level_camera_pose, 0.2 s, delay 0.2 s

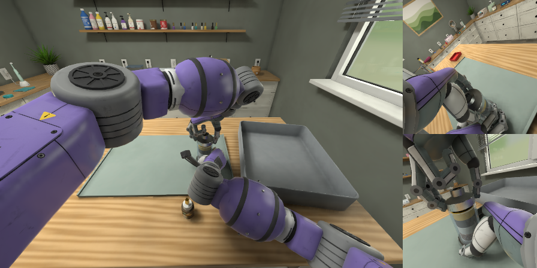R 10 406 412, -39 66 65, 80 -11 59, 57, tips 16 10 124, 24 77 125, 6 87 125, -10 43 56. L 11 310 410, 0 100 0, 93 0 -36, 51, tips 16 -11 124, 23 -77 125, 7 -77 125, -10 -43 56. Base. Head 1 35. Camera 436, 0 58 81, 100 0 0
R503601353461566565580489559057t500500500i500500500m500500500r500500500 L503577353500600500593500464051t500500500i500500500m500500500r500500500 B500500500 E500500

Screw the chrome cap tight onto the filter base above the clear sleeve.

R503602353461566564580490559042t498531494i498484497m500484498r500499501 L503578353500600500579500438036t500482498i499509498m500508498
